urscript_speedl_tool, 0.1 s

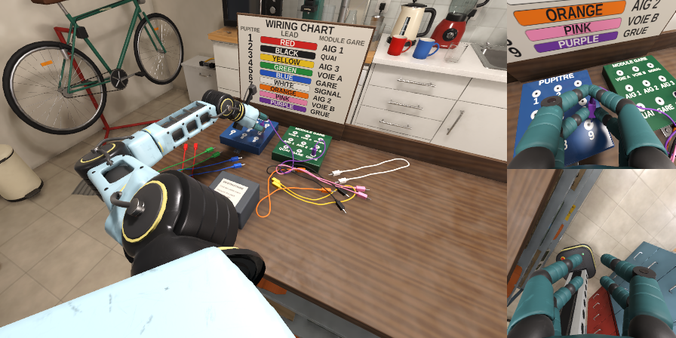R 430 336 -205, 0 100 0, 18 0 -98, 25, tips 19 -20 131, 19 20 131, -19 20 131, -19 -20 131. L 27 434 692, 55 61 57, 72 0 -69, 0, tips 19 1 131, 19 -8 132, -19 -10 130, -19 12 130. Base. Head 66 44. Camera 531, 0 69 72, 100 0 0

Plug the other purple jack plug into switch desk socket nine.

speedl(in_tool([0.000, 0.000, 0.000, 0.00, 0.00, 0.00]), a=5) # right
rq_move(199) # right
set_thumb([0.000, 0.000, 0.000]) # right
set_index([0.000, 0.000, 0.000]) # right
set_middle([0.000, 0.000, 0.000]) # right
set_ring([0.000, 0.000, 0.000]) # right
speedl(in_tool([-0.045, 0.147, -0.120, -0.20, -0.83, 0.20]), a=5) # left
rq_move(255) # left
set_thumb([0.000, 0.000, 0.000]) # left
set_index([0.000, 0.000, 0.000]) # left
set_middle([0.000, 0.000, 0.000]) # left
set_ring([0.000, 0.000, 0.000]) # left
set_base([0.000, 0.000, 0.00])
set_head([0.00, 0.00])
